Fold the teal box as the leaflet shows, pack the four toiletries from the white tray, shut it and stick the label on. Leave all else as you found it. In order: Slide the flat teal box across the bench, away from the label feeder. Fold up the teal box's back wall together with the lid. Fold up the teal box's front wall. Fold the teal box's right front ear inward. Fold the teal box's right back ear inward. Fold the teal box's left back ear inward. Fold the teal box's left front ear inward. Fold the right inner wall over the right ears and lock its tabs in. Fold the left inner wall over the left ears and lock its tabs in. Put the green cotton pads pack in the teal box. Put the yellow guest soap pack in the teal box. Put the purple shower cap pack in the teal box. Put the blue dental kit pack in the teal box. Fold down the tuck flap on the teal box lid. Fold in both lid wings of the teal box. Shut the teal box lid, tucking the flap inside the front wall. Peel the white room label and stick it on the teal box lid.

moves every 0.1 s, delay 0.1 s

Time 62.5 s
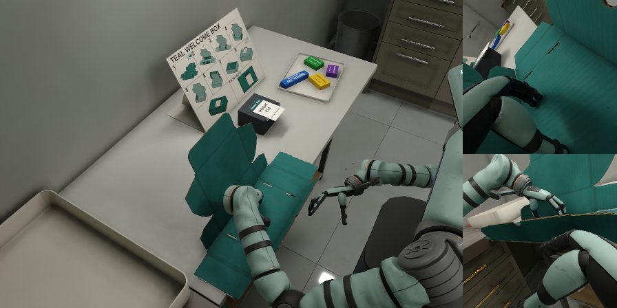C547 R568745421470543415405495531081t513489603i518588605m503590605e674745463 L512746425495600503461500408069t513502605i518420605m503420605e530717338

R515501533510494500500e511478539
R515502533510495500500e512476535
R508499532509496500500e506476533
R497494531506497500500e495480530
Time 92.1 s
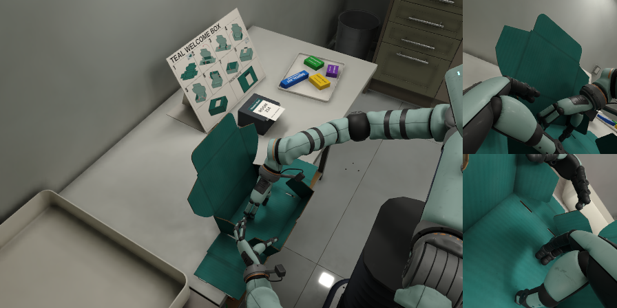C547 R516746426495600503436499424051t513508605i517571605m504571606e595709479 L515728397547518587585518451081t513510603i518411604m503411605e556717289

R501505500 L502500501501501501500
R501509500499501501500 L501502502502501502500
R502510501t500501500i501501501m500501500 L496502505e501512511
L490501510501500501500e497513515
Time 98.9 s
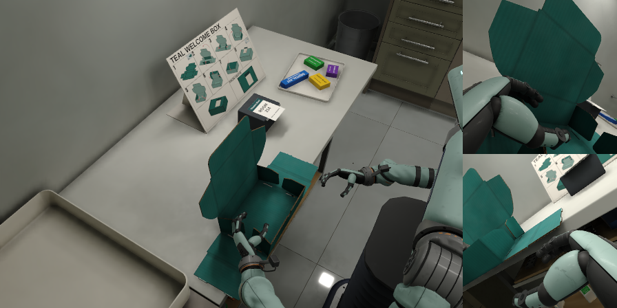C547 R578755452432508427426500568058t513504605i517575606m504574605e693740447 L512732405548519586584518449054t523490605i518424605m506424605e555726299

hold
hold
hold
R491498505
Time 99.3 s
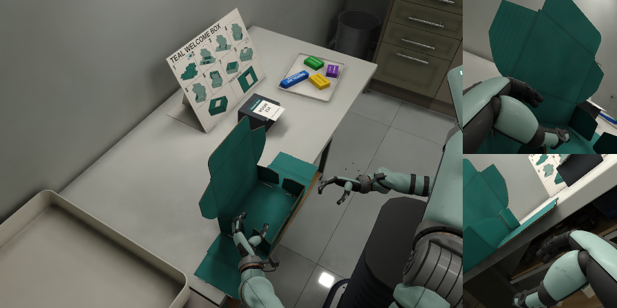C547 R577761450432508427427500568058t513504605i517575606m504574605e690742443 L512733405548519586584518449054t523490605i518424605m506424605e555726299

R482496510
R480493511
R483489511
R490481509501500499500
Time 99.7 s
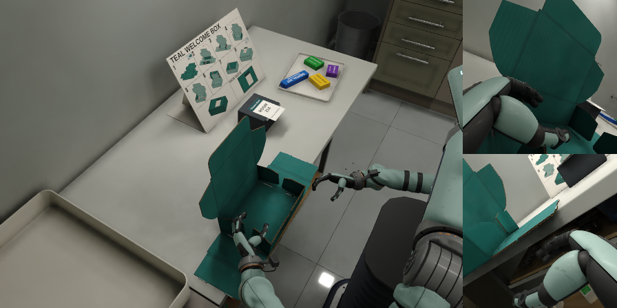C547 R571759454433508427426500568058t513504605i517575606m504574605e686744449 L512733405548519586584518449054t523490605i518424605m506424605e555726299

R497474506502499498500
R499472507505495496500
R498473509508492495500
R495477511510490495500
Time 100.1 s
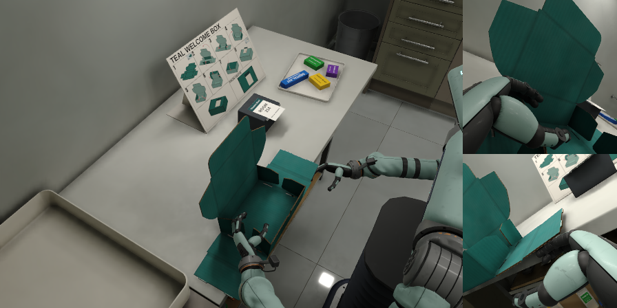C547 R569750457436514425424500565058t513504605i517575606m504574605e686740466 L512733405548519586584518449054t523490605i518424605m506424605e555726299

R492480512511488495500i501500500
R492483511512487496500
R493484509512487498500
R493486508512487499500
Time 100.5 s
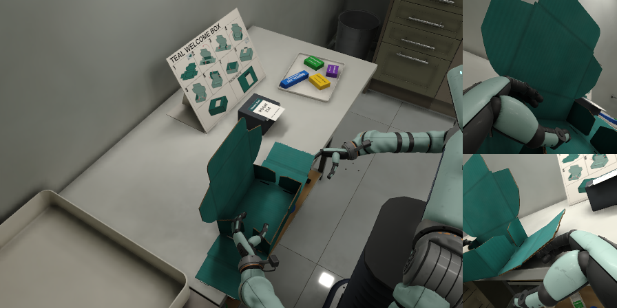C547 R567742462451531418414496550058t513504605i518574606m504574605e681730486 L512733405548519586584518449054t523490605i518424605m506424605e555726299

R493486507512487500500
R493486507512487501500
R493487506512487502500
R493487505512487503500i500500499
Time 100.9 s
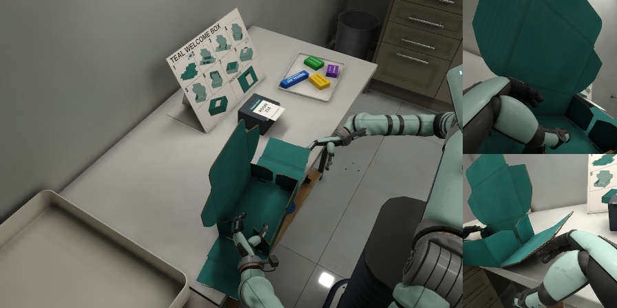C547 R564737466468546417406489531058t513504605i518574606m504574605e673724497 L512733405548519586584518449054t523490605i518424605m506424605e555726299

R492487504512487504500
R490488503511487505500
R489489502510487507500
R489490502510487507500
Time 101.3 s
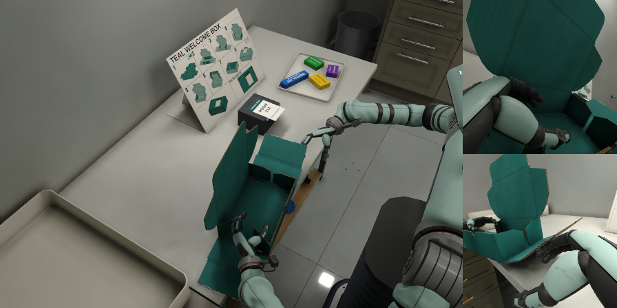C547 R561733468481559421403479508057t513504605i518573605m504574605e664720502 L512733405548519586584518449054t523491605i518424605m506423605e555726299

R489490501510488507500
R489489501510488508500
R489489500510488509500i501501501
R488490497510490510500
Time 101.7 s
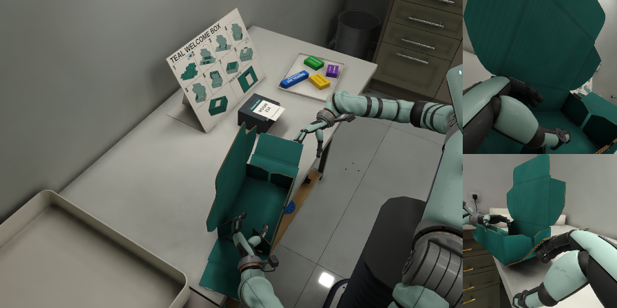C547 R557729470488568428406468486057t513504605i518573605m504574605e655719504 L512733405548519586584518449055t523491605i518424605m506423605e555726299

R488491495511492511500i501502501
R488491493511493511500
R487490492510493512500i500502500
R487491490509494514500
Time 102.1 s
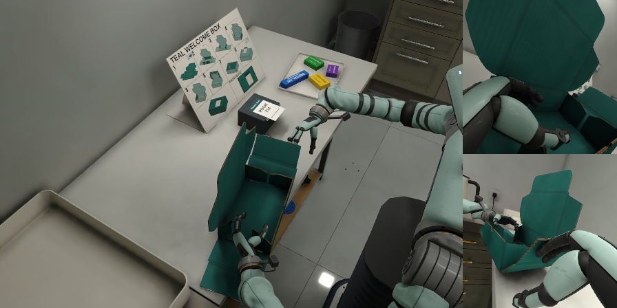C547 R551726469485577438416458467057t513504605i518574606m504574605e647719504 L512733405548519586584518449055t523491605i518424605m506423605e555726299

R487493487509495515500i500502499
R488494484508495515500
R488494483508495515500
R488496483508496515500
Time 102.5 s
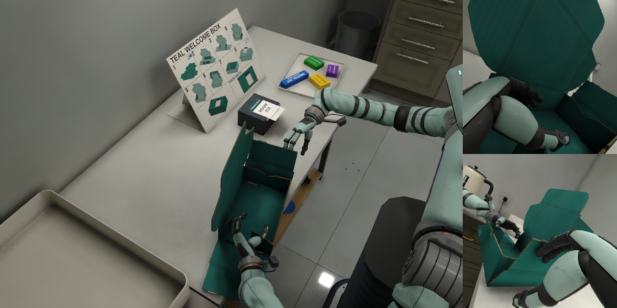C547 R545723464473580447430446454057t513504605i518574605m504574605e641722501 L512733405548518586584518449058t521494605i518424605m504423605e556726299

R487498483508496515500
R487500483508495515500
R487501483508495515500
R487504482507496511500
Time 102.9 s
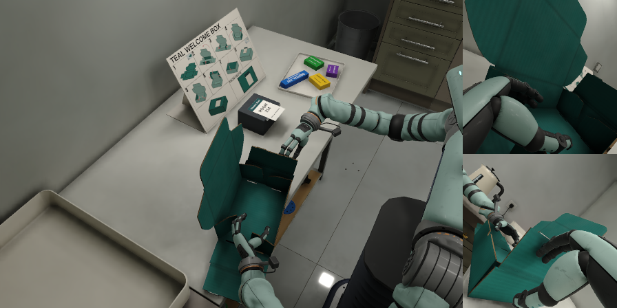C547 R539722457458578454447437442058t513504605i518574605m504574605e636727495 L512733405548518586585517450060t521496605i518424605m504423605e556726298

R488508482506496506500
R489512484507497503500
R491516485508499501500e490505489
R493519487509501499500i500498501
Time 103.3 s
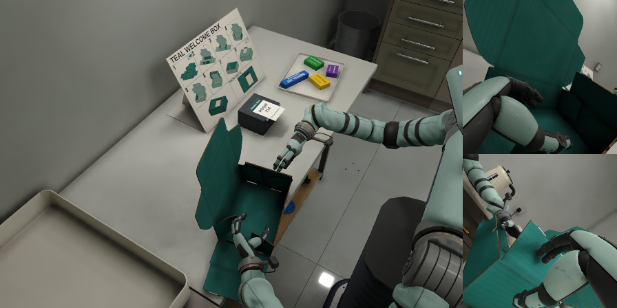C547 R534725450451577459459438433059t513504605i518576605m504574605e630730490 L512733405548518586585517450059t521496605i518424605m504423605e556726299

R495520490509502498500
R497512494506502499500i500497501
R499505497i500495500 Lt491503500
Rm500499500
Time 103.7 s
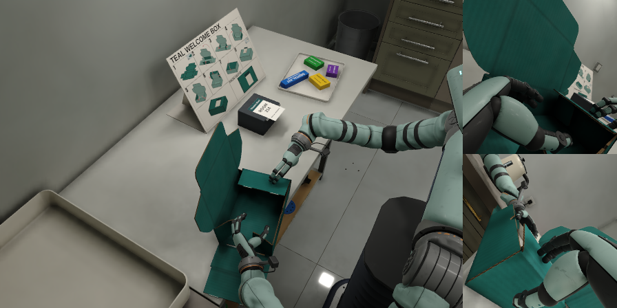C547 R531732446451581468457446428060t513504605i517578605m503575605e629731487 L512733405548518586585517449058t522495605i518424605m504423605e555726298

Ri501494501
Ri501493501 L501502499t493503500
L501496499t492506500i500496500m500497500
Rt499500499i502492500 L501489500501500500500t491511499i500491500m500491500
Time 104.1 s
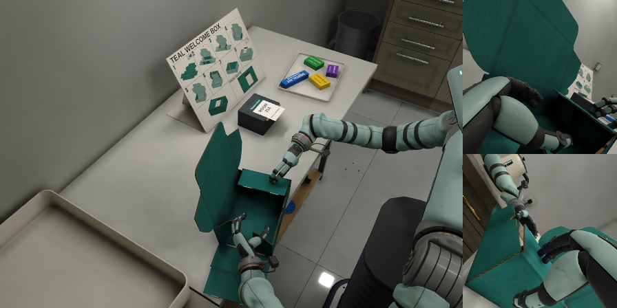C547 R531732446450581468457446428059t513504605i517577605m503575605e629732486 L512733405548518586585517449059t521496605i518424605m504423605e555726298

L501483499500499500500t493514498i500491499m500488500
Ri502492500m501499500 L500482497499497500500i500492499m500490500
Ri502491501 L497488492496492499500i500495499
L494494487493487499500
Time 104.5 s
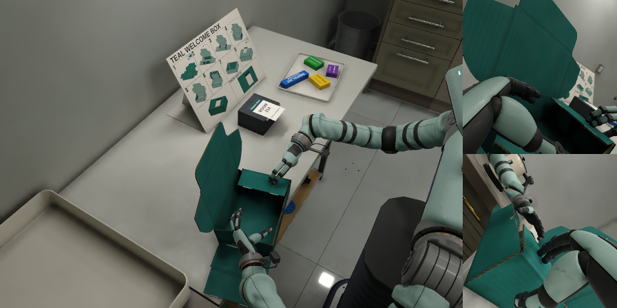C547 R531732446451581468457446428058t513504604i517576605m504574605e629732486 L511727404545520587587515452081t513509603i518412605m504411605e553721295

Rm499500500 L493497485493485499500
Ri501490500m499500500 L493499486493486499500
R501503500 L496499491496492499500
L499499497499497500500
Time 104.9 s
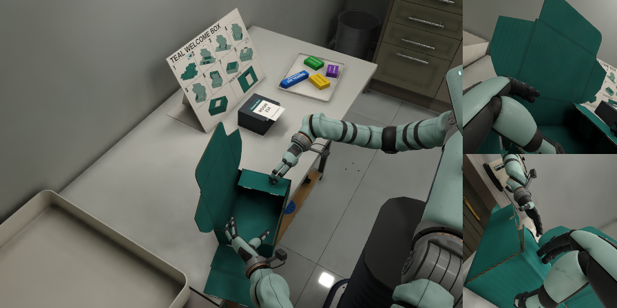C547 R531732446450581468457446428058t512504604i517576605m503574605e629732486 L508727398527529592595510470081t513510603i518411604m504410605e548704286

Ri502490500
hold
Ri502489500 Lt500499501i500502501m500502500
Ri502489501 L500502501499500498500
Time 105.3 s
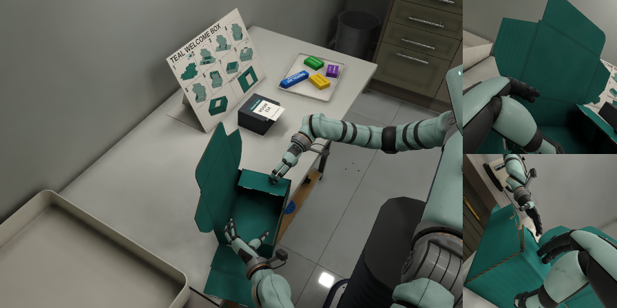C547 R531732446451581468457446428058t512504604i518576605m503574605e629732486 L507727398525529592595510471081t513510603i518411604m504410605e547701285

Ri501488501 L498505501498500496500
L497506501498500495500
L498506501499500495500
L501504500499500496500
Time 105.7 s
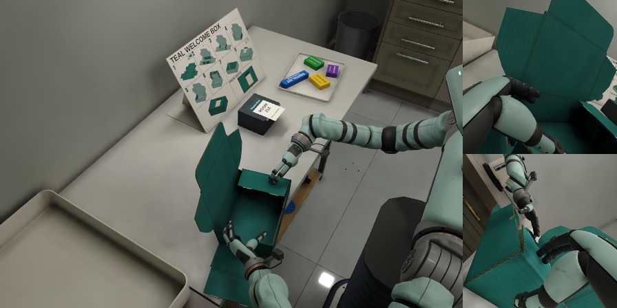C547 R531732446450581468457446428058t512504604i518575606m503574605e629732486 L506729398527529592596503471081t513509603i518413605m504412605e545700286

L504502499498500496500
Ri502488500 L505502499498500496500
L504502500499500496500
R501498500500500500500 Lm497500500
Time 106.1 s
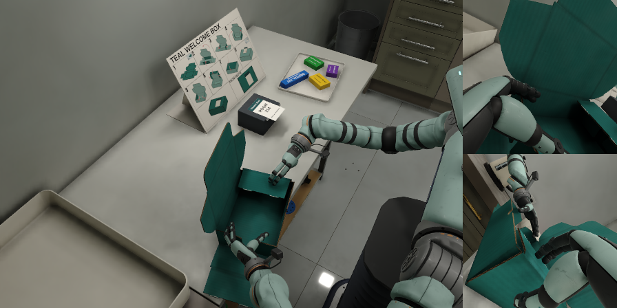C547 R531733445451581469457446428055t512504604i518571606m503574605e629732486 L507730398529530591596498471081t513509603i518413605m506413605e544697286

R500497499499499500500i500494499 L502501500
R497497499499495500500i500496499 Lm496499500
R494498499500491500500i500498499
R493499499501490500500i500501500 L500501500m495499500
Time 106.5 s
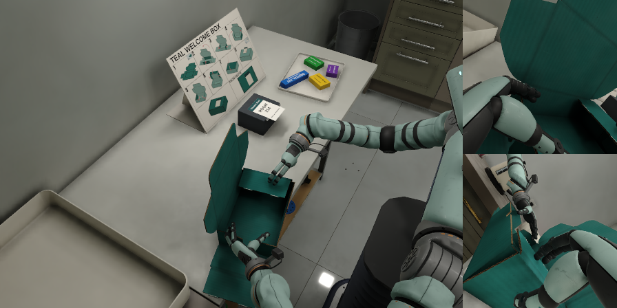C547 R530732445452581466459445427054t512504604i519567605m503574605e627731486 L508731398529529591596497471081t513509603i518413605m506413605e543696286

R492500499501490499500i499502500 Lm495499499
R492500499501490499500i499503501 Lm495499499
R493499498501490500500i499503500
R496499498i499503500
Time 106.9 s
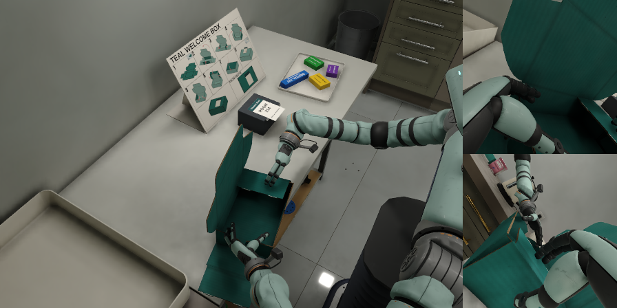C547 R526732444459582459473446420055t512504604i518570605m503574605e619727487 L508731398529529591596497471081t513509603i518413605m504412605e544696286

R499499500i500503500 Lm496500500
R500499500500500500500i500503500
R501499500
Ri500502500
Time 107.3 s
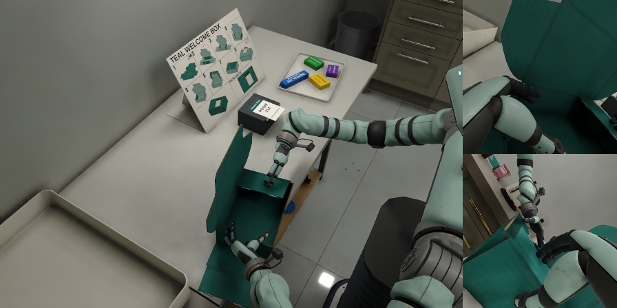C547 R526732444460581458475446419057t512504604i518573605m503574605e617725486 L508731398529530591596497471081t513509603i518413605m503411605e544696286

Lm497501501
hold
L500501501501501502500
L498501501502502505500
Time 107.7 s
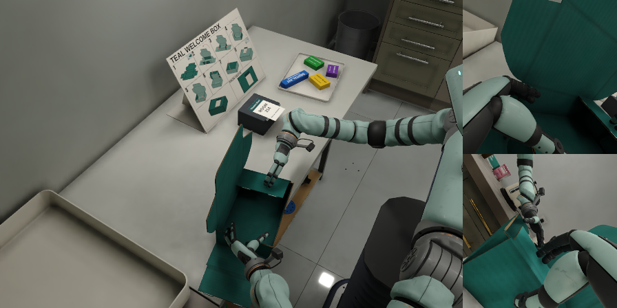C547 R526732444460581458475446419057t512504604i518574605m503574605e617725486 L508731398529530591596498470081t513509603i518413605m503411605e544696286

R499501498501502500500 L497501500503503506500m497501500
R498502497501503500500 L497501499502502506500
R499501498500502500500 L498500499501501504500m499500500
R500500499
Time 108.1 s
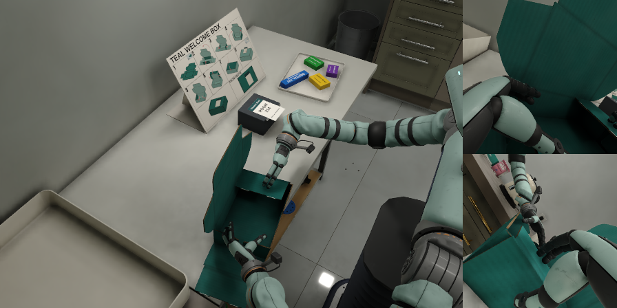C547 R525733443459582460473447420058t512504604i518576605m503574605e617726486 L506731398529530591594508467081t513509603i518413605m501412606e548706287

R501500500500501500500i500499501
Lm501500500
Ri500498501
hold
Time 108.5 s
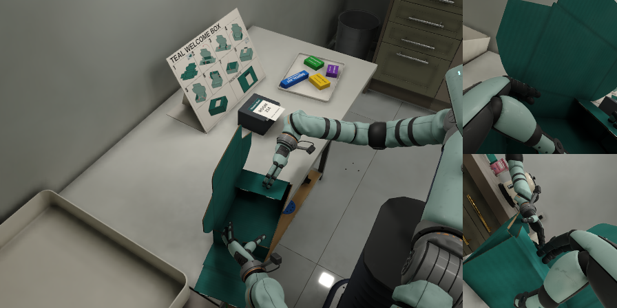C547 R525733443458582460472447420058t512504604i518576606m503574605e617726486 L506731398529530591594508467081t513509603i518413605m502412606e549708287

Ri500497500 Lm501500499
L501498500t500501500i500498499m501498499
L500496499501501501500
Ri501497499 L499495498m501498500
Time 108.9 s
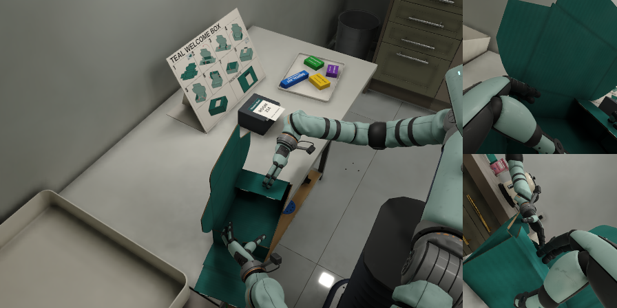C547 R525733443458582460472447420058t512504604i518575606m503574605e617726486 L506731398529529591594508467081t513509604i518412605m503411605e549708287

L499495497500501501500
L498496499500501501500
R501499500i500497500 L496498501
L497499502
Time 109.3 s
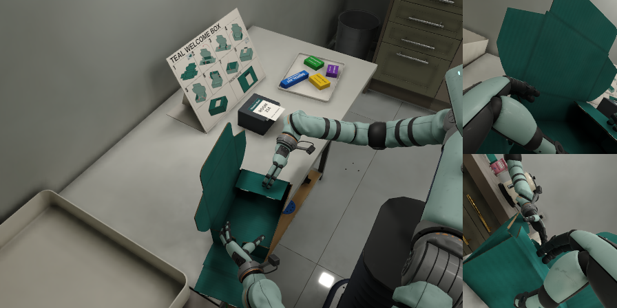C547 R525733443459582460472447420058t512504604i518575605m503574605e617726486 L504730397531529591593510465081t513510603i518411604m504410605e550709287

L499501501
Ri500497501 L501504500
L501504500
L501503501
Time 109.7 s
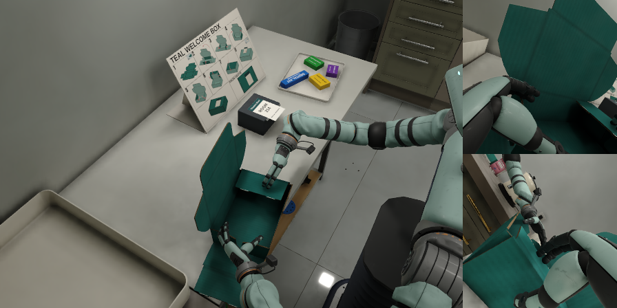C547 R525733443459582460472447420057t512504604i518574605m503574605e617726486 L504731397531529591593510465081t514510603i518411604m504410605e551711288

hold
Lm498501501
Lt497501500
Lt496501499
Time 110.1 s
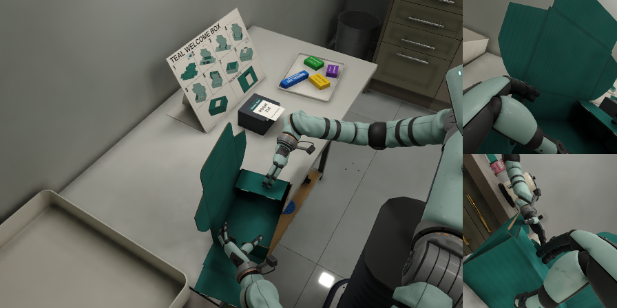C547 R525733443459582460472447420057t512504604i518574605m503574605e617726486 L504732397530529591593510465081t515510604i518411604m505410605e551712289

R499501498502500499500t500507500i499500500m500494500 L501502500m497501500
R496503496505501498500t500513500i500501500m500489500 L500503500500500501500t496500500
R494505495509501497500t500513500m500488500 L500504501t496500500m496501500
R495507496512501496500t500501500i500499500m501500500
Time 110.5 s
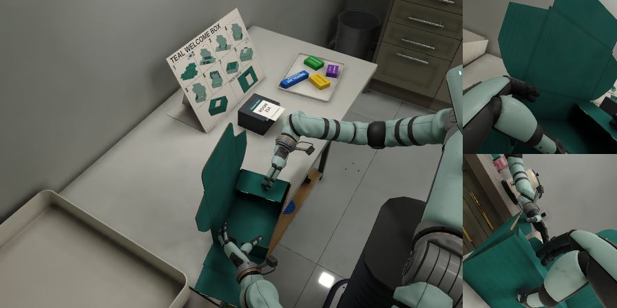C547 R524734442460584464471451418048t512511604i518574606m503568606e616725486 L503732397530530591593511465081t515510603i518411604m505411605e551712289

R497509497515501494500t501505500i500495500m500502499 Lt494501499
R498511498516500493500 Lt494502499m496500500
R499510499517500493500t501506500i500495500m500498500 Lt494503498m495500500
R500510500517500493500i500496500m500496500 Lt494504498
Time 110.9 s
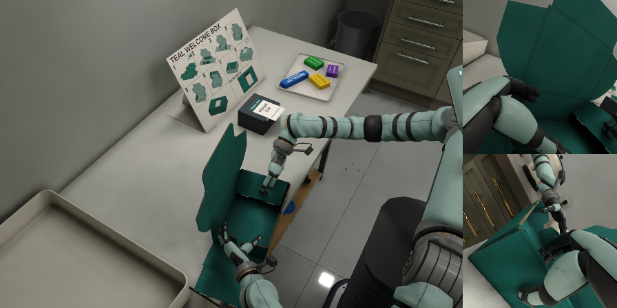C547 R523738442467593485467474409044t512513604i518571605m503569605e611720488 L503732398530530591593512465081t514508604i518411604m505411606e551713289

R500509501515500493500t501505500i500496500m500495500 Lt495504498
R501508502512500494500t501505500i500496500m500496500 Lt496504498
R502508503509500495500t500505500i500496500m500496500 Lm494499499
R503508504507500495500t500505499i500496500m500496500 L501502500t497502499
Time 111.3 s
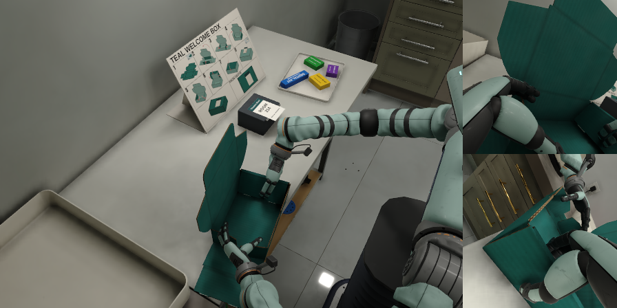C547 R523742443476597505465496406035t513518604i517567605m503564605e606714489 L503732397530530591593512465081t511512602i518411604m505411606e551713289

R502505503505500497500t500505499i500496499
Rt500504499i500496499m500497500 Lt499500500m494499500
R501500501501500499500t500504499i500496499m500497500 Lt500499500
Rt500505499i500496500m501496500 Lt499498500m494499500
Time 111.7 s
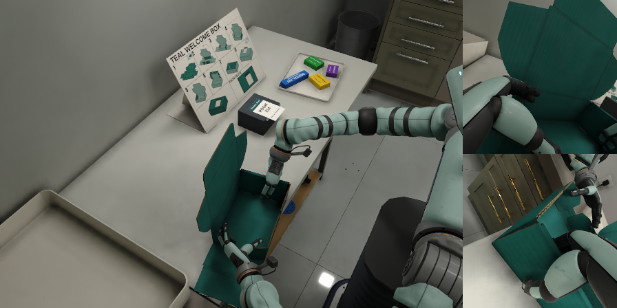C547 R524744444480597511465503406027t513523603i517563605m503561604e605712489 L503732397530530591593512466081t509513602i518411604m504410605e551713289

Rt500505499i500495500 Lt502498501
R501499501t501506499i500494500m501495500 L501499501500500500500t503499501
Rt501507498i500493499m500495499
Rt501510498i500493499m500494499 Lt502500500m495500500
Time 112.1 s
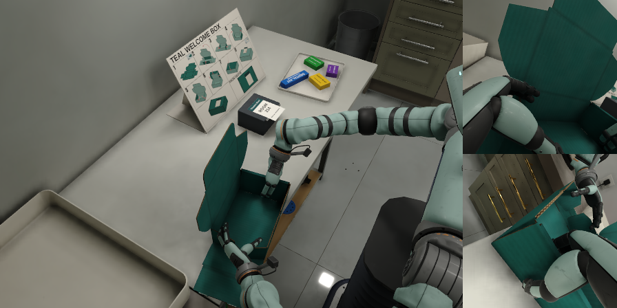C547 R524744444480597511465503406025t513524603i517562605m504560605e604712489 L503732397529530591593514466081t511511603i518411604m502410605e552714289

Ri500493499
Rt500510498 Lt501500500m496500500
Rt500509498 Lm497501500
Rt500506498i500496499m500497499
Rt500503500i500498500m500498500 Lm498501500
Rt500502500i500499500
Rt499501500i500499500m500499500
R500500501t499500500i500500499 L500502501500500497500m498501500
